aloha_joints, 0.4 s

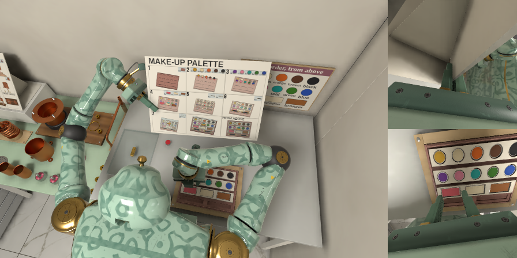R joints 111 26 -75 136 -115 122 -118, 338 -81 83, -1 0 -100, 13 -99 0, 40. L joints 103 32 -52 77 -92 117 -52, 546 94 251, -27 -76 -59, -87 -7 49, 3. Torso joints 208. Base. Camera 82 -189 935, 50 15 -86, 20 -98 -5
[1.801, 0.560, -0.910, 1.352, -1.600, 2.049, -0.899, 0.03, 1.941, 0.459, -1.311, 2.367, -2.009, 2.126, -2.064, 0.36, 0.208, 0.000, 0.000, 0.000]

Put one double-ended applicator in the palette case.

[1.747, 0.422, -0.976, 1.247, -1.621, 1.986, -1.001, 0.00, 1.941, 0.459, -1.310, 2.368, -2.009, 2.125, -2.064, 0.36, 0.208, 0.000, 0.000, 0.000]
